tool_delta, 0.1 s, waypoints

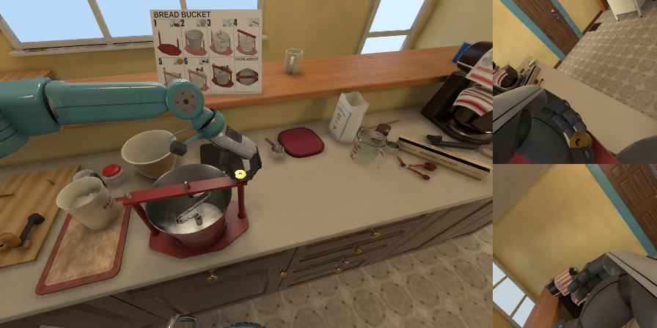R 483 59 355, 8 14 99, 100 0 -8, 40, tips 15 19 124, 21 74 125, 4 74 125. L -15 375 328, -1 100 0, -100 -1 2, 19, tips 17 -29 124, 24 -62 124, 6 -65 125. Base. Head 5 46. Camera 590, 0 72 70, 100 0 0

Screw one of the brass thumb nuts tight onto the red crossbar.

R500500501501500500500t500501500i500500500m500500500 L499500500500499551485t501477491i498510497m499513495 B500501500 E502500
